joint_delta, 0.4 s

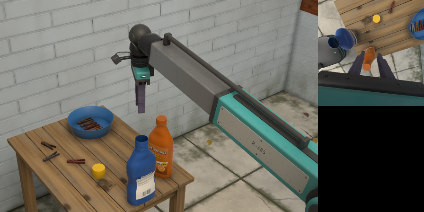R joints 0 99 276 0 -99 117, 835 -2 1025, 0 -1 -100, 89 -46 0, 42. Torso joints 646. Camera -307 836 1887, 66 -54 -52, -62 -79 3

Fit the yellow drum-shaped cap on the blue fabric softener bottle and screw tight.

R446491552499511083533
